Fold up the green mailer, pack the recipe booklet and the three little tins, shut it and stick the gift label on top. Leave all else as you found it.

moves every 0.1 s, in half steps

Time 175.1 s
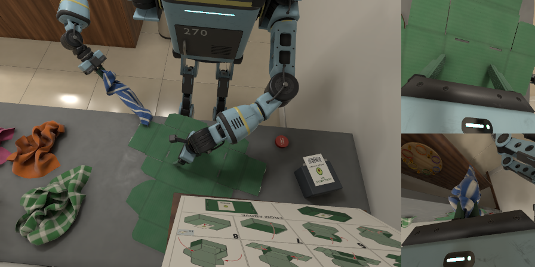C564 R399717420554577465553500585005e380640507 L483723336459590514534500594099e570657368

hold
hold
hold
hold
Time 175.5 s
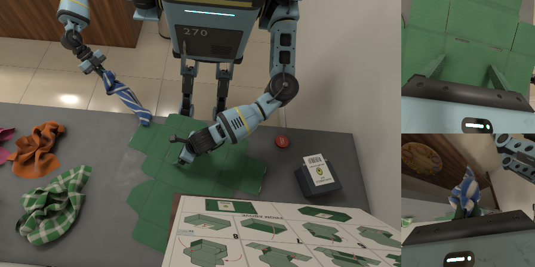C564 R399717420554576465553500585005e380640507 L483723336459590514534500594099e570657368

hold
hold
hold
hold
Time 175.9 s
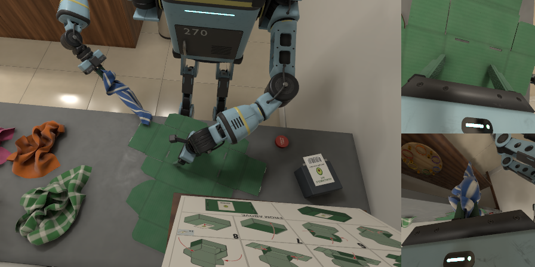C564 R399716420554576465553500585005e380640507 L483723336459590514534500594099e570657368

hold
hold
hold
hold
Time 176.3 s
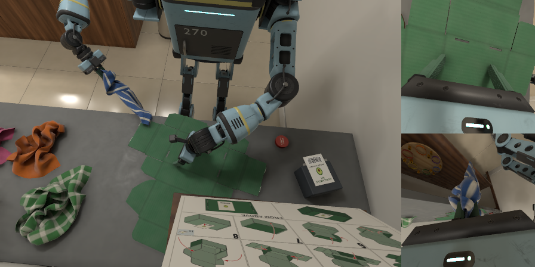C564 R399716420554576465553500585005e380640507 L483723336459590514534500594099e570657368

hold
hold
hold
hold
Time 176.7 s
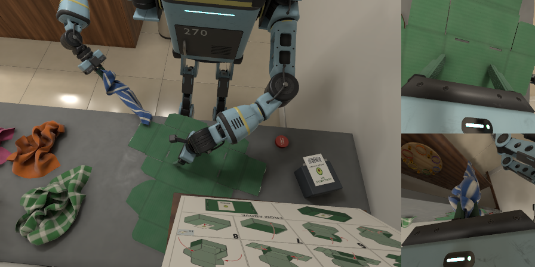C564 R399716420554576465553500585005e380640507 L483723336459590514534500594099e570657368

hold
hold
hold
hold
hold
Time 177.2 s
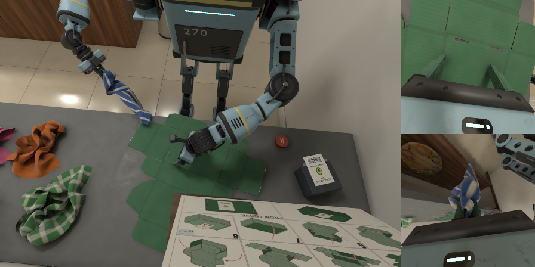C564 R399716420554576465553500585005e380640507 L483723336459590514534500594099e570657368

hold
hold
hold
R467478510502498502500
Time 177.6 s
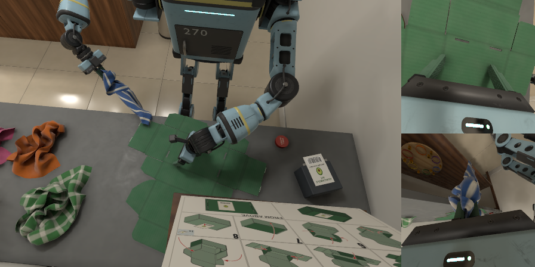C564 R398716421555576466553500585005e380640507 L483723336459590515534500594099e570657368

R442452518503494504500e513492518
R443434509503492506500e508490511
R460422490503492504500e497486496
R477418471503492504500e487486482
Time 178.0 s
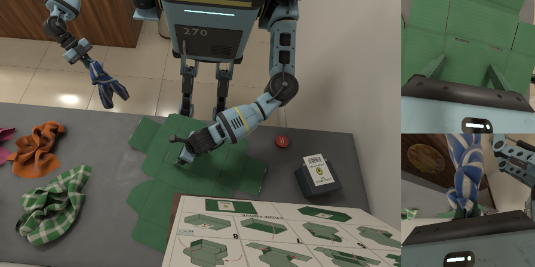C564 R388701422553579470549501587005e381638509 L483723336459590514534500594099e570657368

R489418459502492502500e482490475
R496418452502492502500e476490465
R498422450502492502500e476492463
R499426443503492504500e472494454
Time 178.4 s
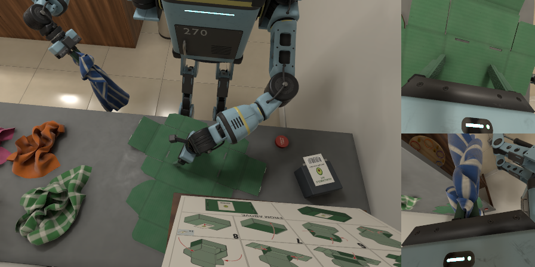C564 R387683413553581474543501590005e377635503 L483723336459590514534500594099e570657368

R504430439503492504500
R507432432501492504500
R508440428500492502500
R510444423502492502500
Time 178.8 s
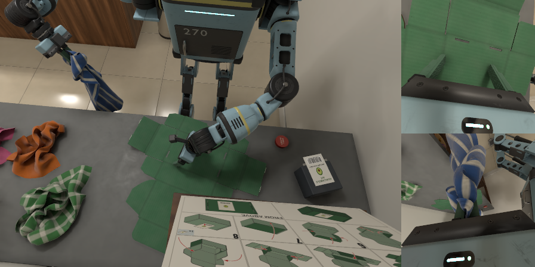C564 R389669400552582478538501593005e370634489 L483723336459590514534500594099e570657368

R511448421503492504500
R513452419501492504500
R515452418500492502500
R515452420502492502500
